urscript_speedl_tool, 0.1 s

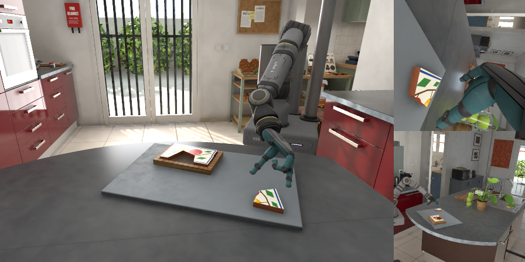R 178 318 548, -46 70 -55, 75 -3 -67, 55, tips 12 -6 104, 13 85 105, 6 37 62. Base. Camera 401, 0 35 94, 100 -1 0

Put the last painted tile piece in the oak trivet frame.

speedl(in_tool([0.016, -0.002, 0.022, -0.52, 0.00, -0.49]), a=5)
rq_move(82)
set_thumb([0.000, 0.000, 0.000])
set_index([0.000, 0.000, 0.000])
set_middle([0.000, 0.000, 0.000])
set_base([0.000, 0.000, 0.00])
